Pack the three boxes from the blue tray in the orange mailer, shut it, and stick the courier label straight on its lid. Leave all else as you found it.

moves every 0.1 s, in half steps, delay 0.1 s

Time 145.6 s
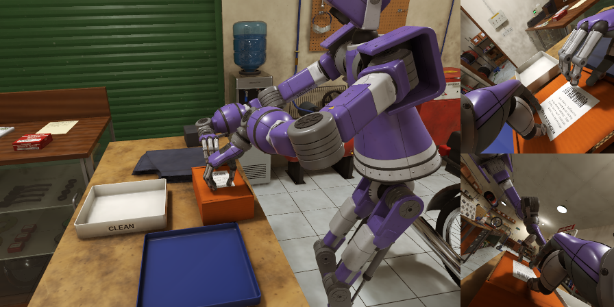C523 R484611492513567427505426433028t516522624i520565626m504565625r488565621e540575558 L489615464499600500599501513030t515476624i521431626m504430625r487430621e540556396

R500500500
hold
R499500503t500501500
R497496518 L501500502e494492501
R495490538500504500500 L503496505
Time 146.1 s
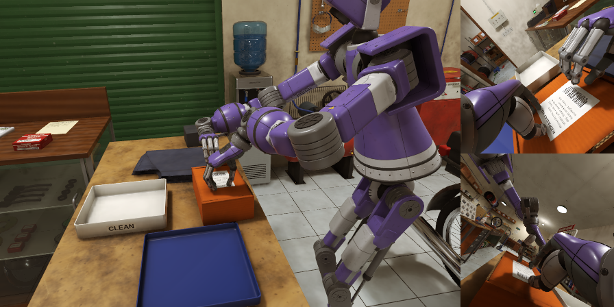C523 R484611493513567427505426433022t515528624i520565626m504565625r488566621e540575559 L489616464499600500599501513031t515476624i521430625m504430625r487430621e540556396

R504476556499514503500 L505496516499498498500
R517464569499522506500 L506498525i500501500
R527458578499528506500e583514611 L506504525
R529458574499528506500 L502506518i500502500
R526462561500524504500 L496506524
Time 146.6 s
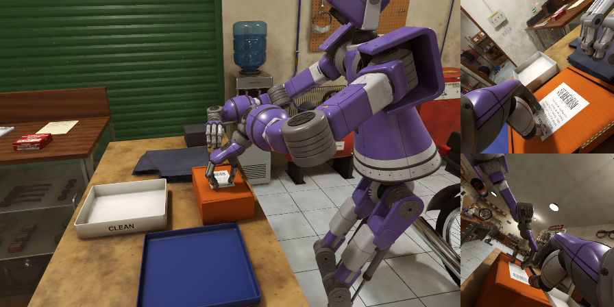C523 R486603510498567426496426433022t515528624i520565626m504565625r488566621e551577579 L490615468500600500599500514031t515476624i521430626m504430625r487430621e537556399

R520472544499518503500 L492504533
R509486523 L491504546
R502496511 L488504552i500499500
L487504555
R499500498500500500500 L487504555i500498500e475504551
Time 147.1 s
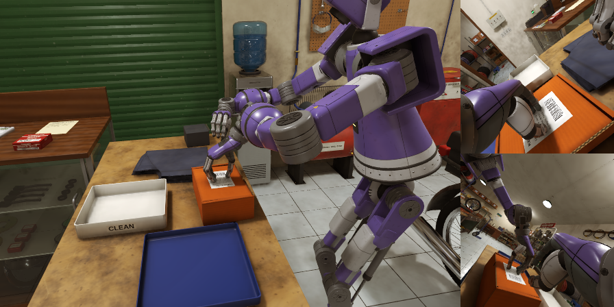C523 R489598519489567427490426434022t515528624i520565626m504565625r488566621e563576592 L488616479500600500599500515029t515476624i521433625m504430625r487430621e533558408

L488504550i500497500
L486504539
L483502522
L480502503i501497501m500500501
L488504481
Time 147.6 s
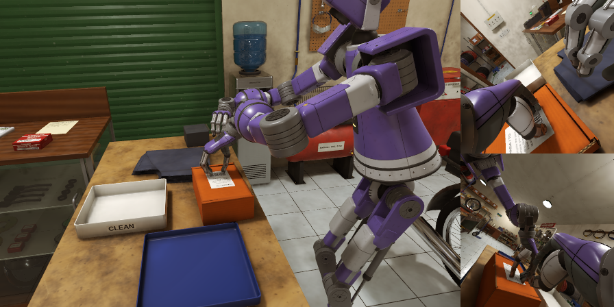C523 R489598518489567427490426434022t515528624i520565626m504565625r488566621e563576592 L484616488500600500599500514030t515476624i521432625m504431625r487430621e528559419

L498504463
L509504450
L513504440e521490447
L513504440e523488446
L513504440i499500500m500499500e527490448
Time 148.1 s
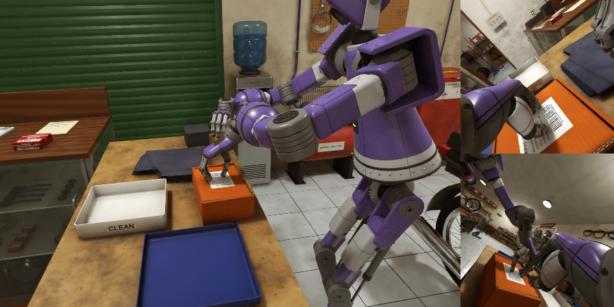C523 R489598518489567427490426434022t515528624i520565626m504565625r488566621e563576592 L485615478499600500599501514031t515476624i522429626m504431626r487430621e531558410

L514504442e529492449
L513502445e528490454
L510486459i500501500
L506464475
L505442481i500501500
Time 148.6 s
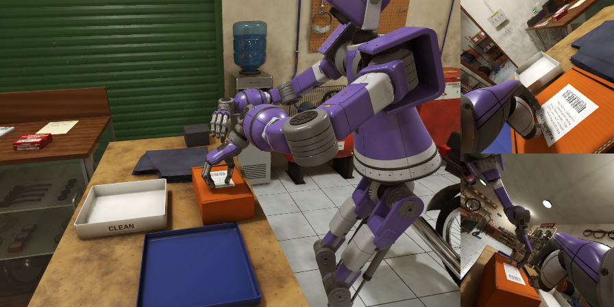C523 R489598518489567427490426434022t515528624i520565626m504565625r488566621e563576592 L488613465500600500599500514031t515476624i521430625m504430625r487430621e538555398

L509430476
L511428472
L510428470e514458470
L508440474
L506458482
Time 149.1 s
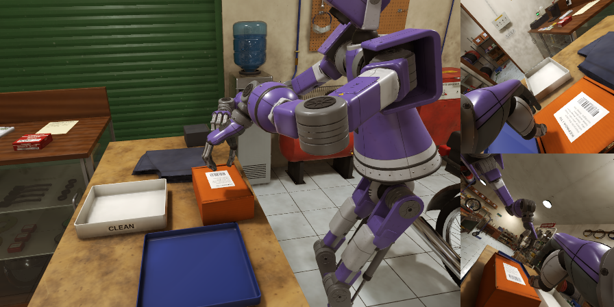C523 R489598518489567427490426434022t515528624i520565626m504565625r488566621e563576592 L490595458500600500599500514030t515476624i521430625m504430625r487430621e541546391

L504478491
L501492497
hold
hold
hold
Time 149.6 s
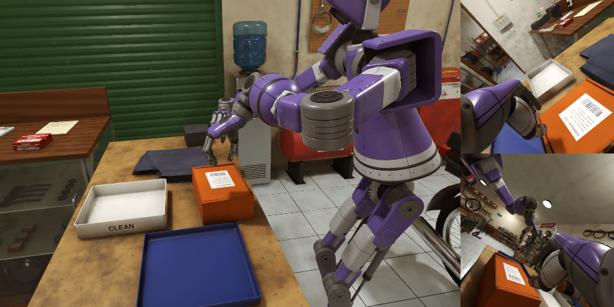C523 R489598518489567427490426434022t515528624i520565626m504565625r488566621e563576592 L491591456500600500599500514030t515476624i521430625m504430625r487430621e542543389

hold
hold
hold
hold
hold
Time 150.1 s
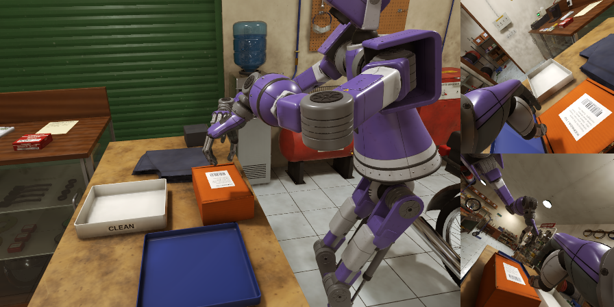C523 R489598518489567427490426434022t515528624i520565626m504565625r488566621e563576592 L491591457500600500599500514030t515476624i521430625m504430625r487430621e542543389

done
